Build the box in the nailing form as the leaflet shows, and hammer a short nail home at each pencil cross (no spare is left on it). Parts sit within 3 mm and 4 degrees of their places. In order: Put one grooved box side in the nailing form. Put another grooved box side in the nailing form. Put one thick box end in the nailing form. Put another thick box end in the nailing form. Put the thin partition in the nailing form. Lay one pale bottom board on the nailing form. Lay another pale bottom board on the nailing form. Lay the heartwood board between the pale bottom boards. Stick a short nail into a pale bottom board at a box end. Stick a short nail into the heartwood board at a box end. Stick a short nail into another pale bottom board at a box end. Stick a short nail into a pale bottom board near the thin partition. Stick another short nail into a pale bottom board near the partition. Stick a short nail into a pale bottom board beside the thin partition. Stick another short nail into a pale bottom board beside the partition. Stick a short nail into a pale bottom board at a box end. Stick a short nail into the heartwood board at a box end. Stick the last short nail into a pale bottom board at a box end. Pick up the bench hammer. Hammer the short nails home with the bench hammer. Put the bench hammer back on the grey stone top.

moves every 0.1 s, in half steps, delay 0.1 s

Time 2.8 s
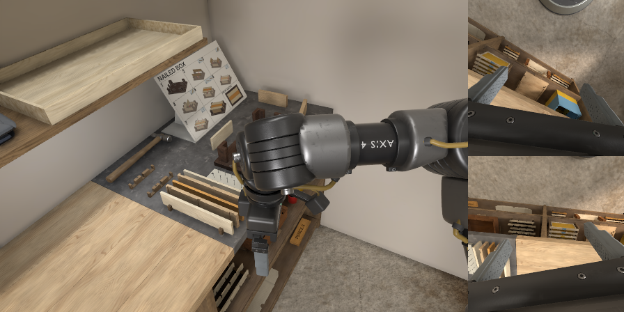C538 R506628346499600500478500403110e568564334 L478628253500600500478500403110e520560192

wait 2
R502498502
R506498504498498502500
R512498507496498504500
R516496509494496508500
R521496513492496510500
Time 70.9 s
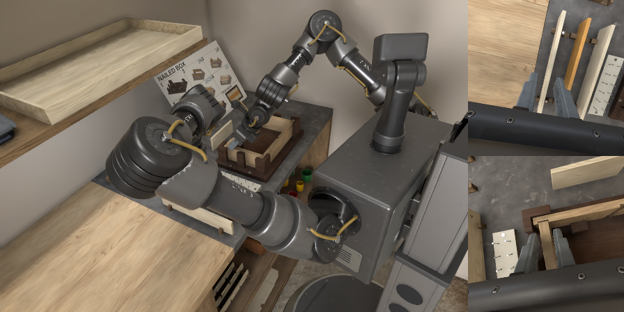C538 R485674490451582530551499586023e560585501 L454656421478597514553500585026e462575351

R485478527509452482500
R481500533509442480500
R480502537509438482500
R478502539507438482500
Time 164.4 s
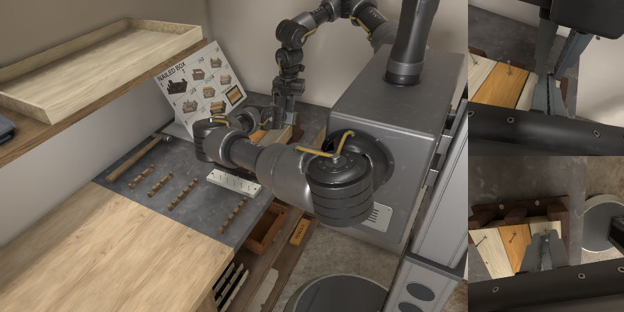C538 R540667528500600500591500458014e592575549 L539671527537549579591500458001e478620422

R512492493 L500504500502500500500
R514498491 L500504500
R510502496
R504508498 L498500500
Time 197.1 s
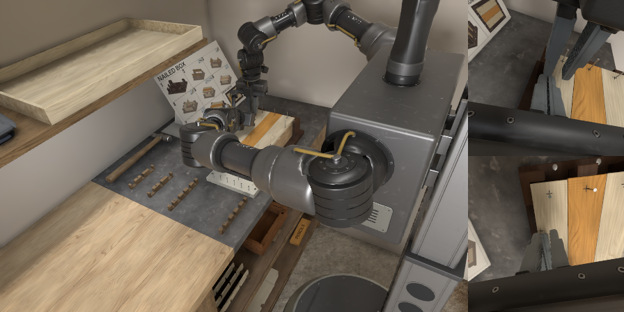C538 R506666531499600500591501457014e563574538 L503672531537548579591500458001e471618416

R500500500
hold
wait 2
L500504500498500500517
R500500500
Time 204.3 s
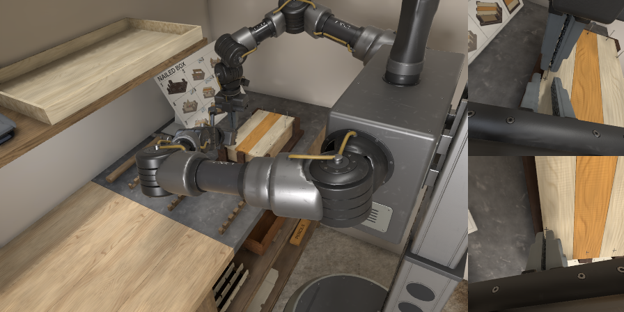C538 R487667507500600500591500458003e543575522 L486671504537548579591500458018e452614390

L505500512
hold
hold
hold
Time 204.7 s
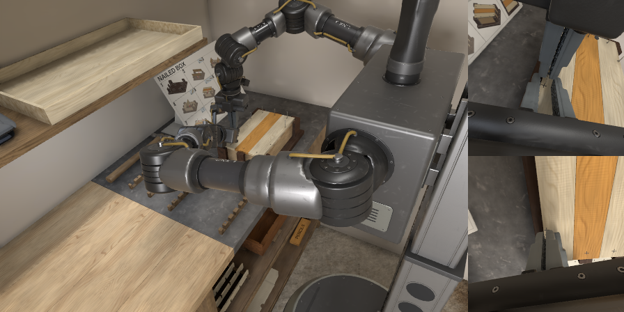C538 R488667507500600499591500458003e543575522 L487671506537548579591500458018e453614392

hold
L500500500500500500482
hold
L498500498
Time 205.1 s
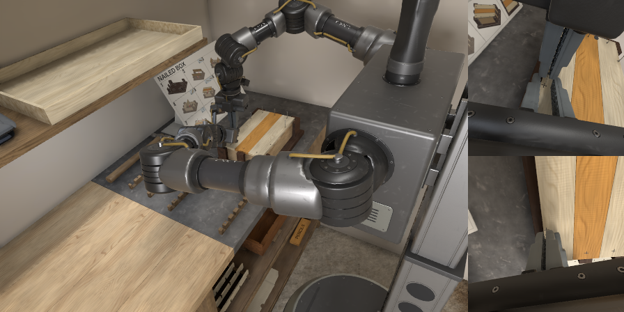C538 R488667507500600499591500458003e543575522 L487671506537548579591500458017e453614392

hold
hold
hold
hold
hold
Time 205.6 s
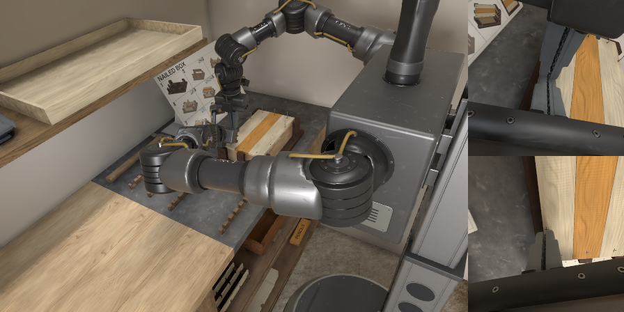C538 R488667507499600499591500458003e543575522 L487671506537548579591500458001e453614392

R500500500500500500511
hold
hold
hold
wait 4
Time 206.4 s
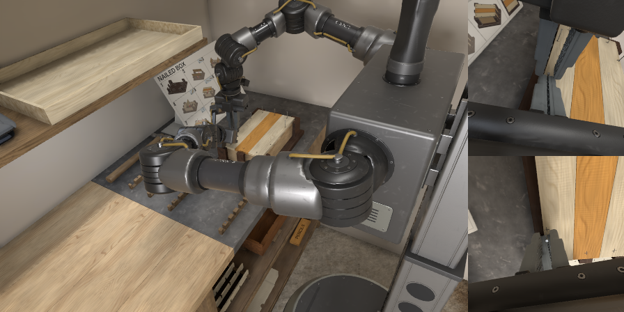C538 R487667507499600499591500458014e543575522 L487671506537548579591500458001e453614392

R500496500
R502490500
R506490498502502498500 L502502500
R516494493 L502506500500498498500
R518500491 L502508500
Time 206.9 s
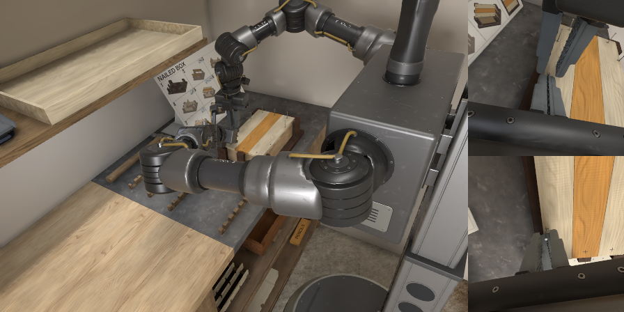C538 R488666507500600500591500458014e544574522 L487671506537548579591500458001e453614392

R512504495
R504510500
R500518502
R500522502 L500504502
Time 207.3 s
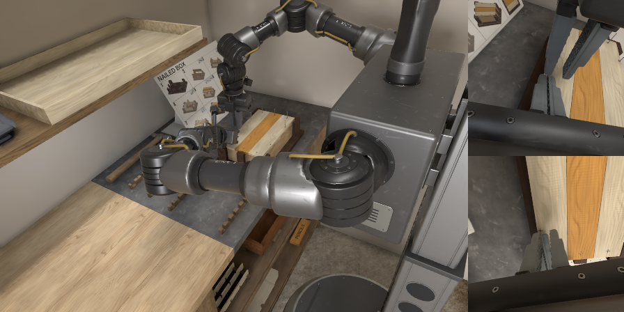C538 R490667506500600500590500457014e544574523 L487672506536548580591500459001e453615392

R504528502 L500506502
R504538502 L498506504
R504548504
R504550506 L496504506
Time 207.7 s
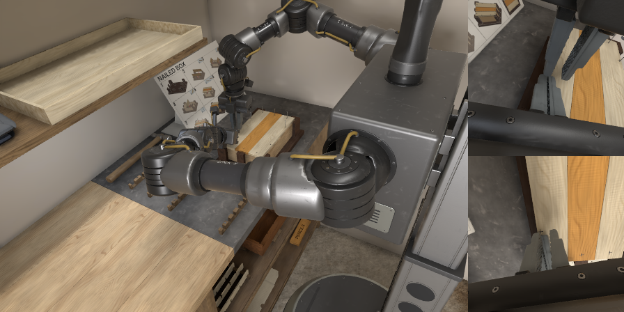C538 R490667506499600501590501457014e545575524 L487672506536548580591500459001e453616392

R506550506
hold
hold
L496504506
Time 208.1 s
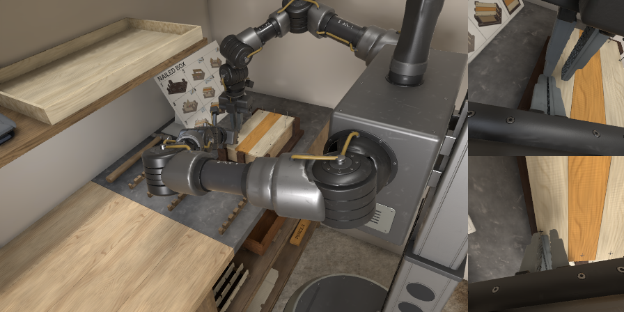C538 R490668506497600501590503457014e545576525 L487672506536548580591500459001e453616392

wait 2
R504546506
R504536504 L498504504
R502524504
R502512502 L500504502
R500502502
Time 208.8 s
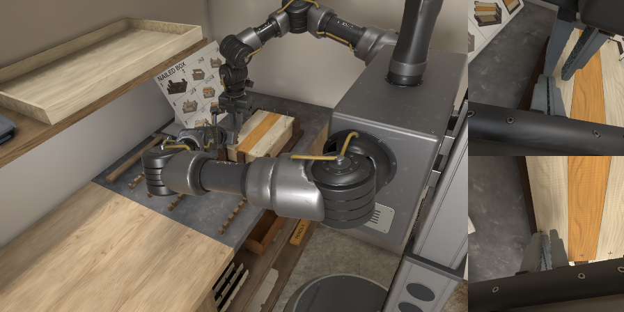C538 R490667506498600501590502457014e545576525 L487672506536548580591500459001e453616392

R500494500
R500488500
R500488500
hold
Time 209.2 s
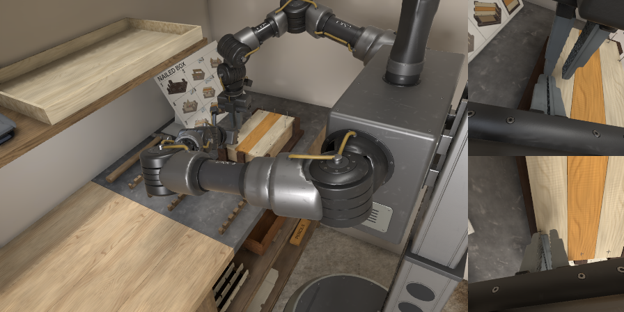C538 R490666506500600500590500457014e545575524 L487672506537548580591500459001e453616392

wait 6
L500500500
hold
hold
hold
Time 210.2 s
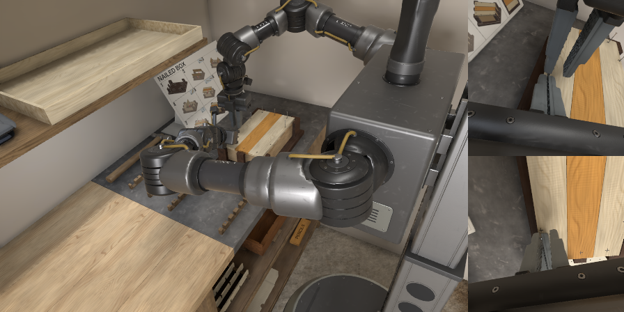C538 R490666506500600500590500457014e544574523 L487672506537548580591500459001e453615392

L500500500500500500517
hold
hold
hold
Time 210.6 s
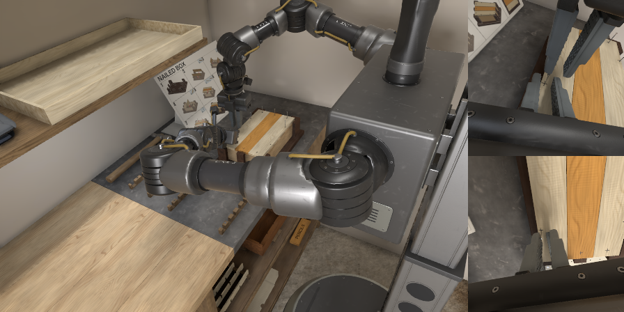C538 R490666506500600500590500457014e545574523 L487672506537548580591499459018e453615392

R500498500
hold
R500496500
R500496500 L500502500
R500496500 L498500494
